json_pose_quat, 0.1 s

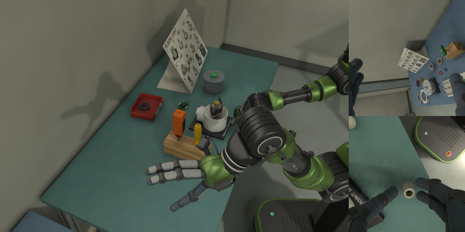R 408 -192 846, -6 6 -100, -67 74 8, 26, tips 0 -22 145, 12 21 147, -12 22 147. L 717 391 1312, 92 25 -32, -31 -8 -95, 126, tips 0 75 145, 12 -74 147, -12 -74 147. Base. Camera 696 751 1888, 1 -72 -70, -100 -1 0
{"right": {"position": [0.408, -0.192, 0.846], "rotation": [0.015, 0.359, -0.932, -0.039], "gripper": 0.026, "thumb": [0.000, -0.022, 0.145], "index": [0.012, 0.021, 0.147], "middle": [-0.012, 0.022, 0.147]}, "left": {"position": [0.717, 0.391, 1.312], "rotation": [0.464, -0.644, 0.494, -0.356], "gripper": 0.126, "thumb": [0.000, 0.075, 0.145], "index": [0.012, -0.074, 0.147], "middle": [-0.012, -0.074, 0.147]}, "base": [0.000, 0.000, 0.000]}

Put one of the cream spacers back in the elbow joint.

{"right": {"gripper": 0.020, "thumb": [0.000, -0.017, 0.145], "index": [0.012, 0.016, 0.147], "middle": [-0.012, 0.016, 0.147]}}
